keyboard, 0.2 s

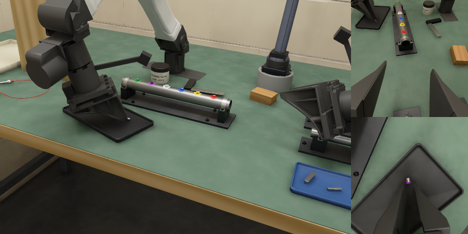R -101 368 686, 30 95 8, 27 0 -96, 17. L 253 280 649, -75 45 49, 62 19 76, 75. Camera 1189, 2 47 88, 100 -4 0

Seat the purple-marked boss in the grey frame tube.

R> f2
